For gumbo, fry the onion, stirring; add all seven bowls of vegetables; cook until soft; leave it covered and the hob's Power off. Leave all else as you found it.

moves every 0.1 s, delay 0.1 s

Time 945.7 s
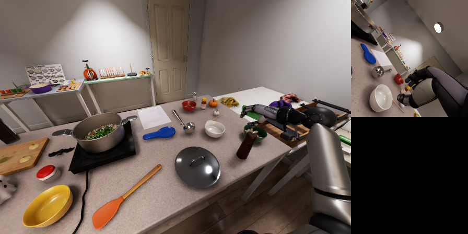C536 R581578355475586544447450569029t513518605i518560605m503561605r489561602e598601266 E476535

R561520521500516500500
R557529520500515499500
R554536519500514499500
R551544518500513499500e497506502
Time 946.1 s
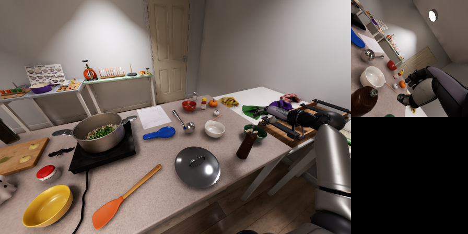C536 R600585362483586547459450576029t513518605i518560605m503561605r489561602e598599267 E476535

R548550517500512499500e497506503
R545553516500511499500e499502501
R541552515500511500500
R534543511500509500500
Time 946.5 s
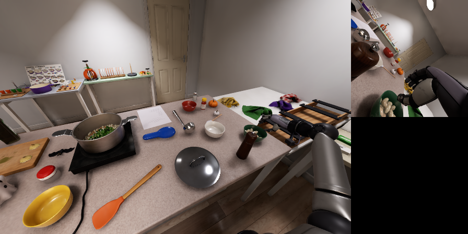C536 R615600368489586549469450581029t513518605i518560605m503561605r489561602e598601267 E476535

R525531508500507500500
R514518504
R506508502
R502502500500501499500
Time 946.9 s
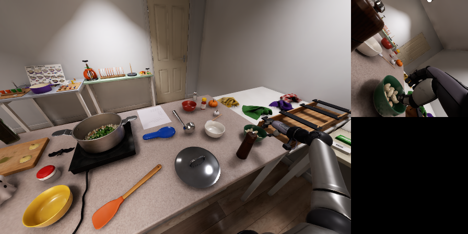C536 R623610371492586550475450583029t513518605i518560605m503561605r489561602e598600268 E476535

R500500500
hold
hold
hold
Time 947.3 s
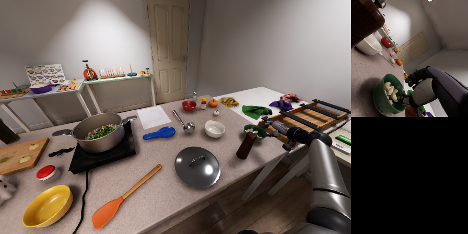C536 R624610371493586550475450583029t513518605i518560605m503561605r489561602e598600269 E476535

hold
R498499500
R497499500
hold
